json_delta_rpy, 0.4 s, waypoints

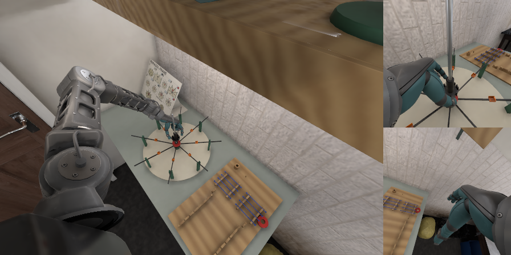R 362 -49 1300, 0 0 -100, 100 0 0, 96, tips 15 -12 123, 21 106 124, 4 106 125, -13 107 122. L 314 592 914, -3 -50 -86, -100 7 0, 39, tips 15 -9 124, 15 -83 126, 6 -44 67, -10 -42 59. Base. Camera 190 70 1641, 25 58 -78, 92 -40 0

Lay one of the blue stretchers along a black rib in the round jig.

{"right": {"position": {"x": 0.0, "y": 0.1, "z": 0.0}}, "left": {"position": {"x": 1.2, "y": 21.2, "z": 46.5}, "grip": 0.40, "thumb": {"thumb_x": -0.3, "thumb_y": -1.2, "thumb_z": 0.0}, "index": {"index_x": 0.0, "index_y": -0.1, "index_z": 0.0}, "middle": {"middle_x": 0.0, "middle_y": 0.1, "middle_z": 7.3}, "ring": {"ring_x": 0.0, "ring_y": 2.3, "ring_z": 6.4}}}
